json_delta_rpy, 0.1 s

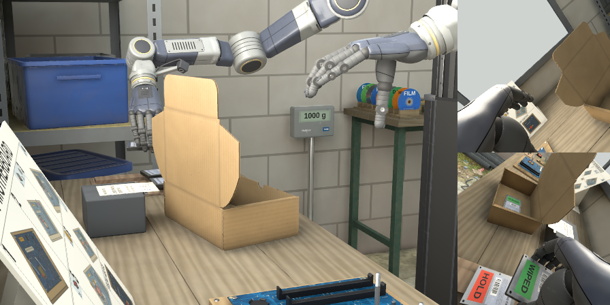R 575 -313 940, -8 3 -100, 37 93 -1, 65, tips 14 7 124, 21 87 126, 4 87 126, -13 88 122, -27 86 110. L 517 291 1083, 37 -21 -91, -78 45 -42, 96, tips 15 12 123, 21 -106 124, 4 -106 125, -13 -107 122, -28 -104 102. Base. Camera 1116 977 1186, -49 -85 -19, -87 50 -1

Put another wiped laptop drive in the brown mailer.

{"right": {"position": {"x": -2.4, "y": 6.4, "z": -1.0}, "rotation": {"roll": 0.0, "pitch": 0.1, "yaw": -2.0}, "grip": 0.52}}
